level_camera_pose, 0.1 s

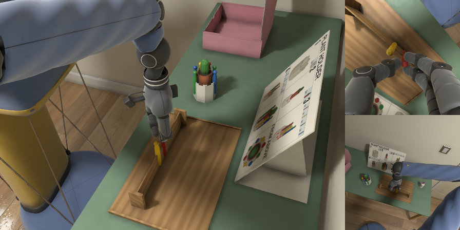R -66 691 638, -1 100 0, -29 0 96, 3, tips 0 -13 177, 15 12 179, -15 12 179. Camera 806, -4 70 71, 100 5 0
R483673410499600500471500596003t500500500i500500500m500500500

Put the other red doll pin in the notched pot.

R484671409499600500471500596000t500502499i500499499m500498499
